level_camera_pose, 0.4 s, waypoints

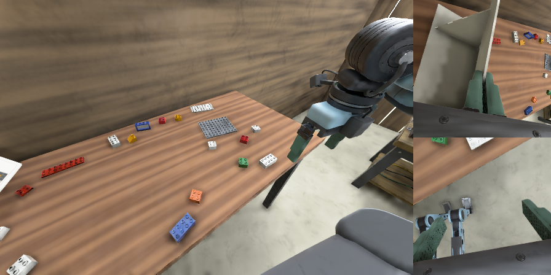R 255 254 240, 0 100 1, 94 0 34, 110. L -686 140 45, 22 74 64, 84 -47 26, 3. Base. Head -20 42. Camera 455, 0 67 74, 100 0 0
R564564310500600501594500534110 L329535261522574564584453526003 B500500500 E500500

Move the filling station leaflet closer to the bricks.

L310535246507573568576452543000
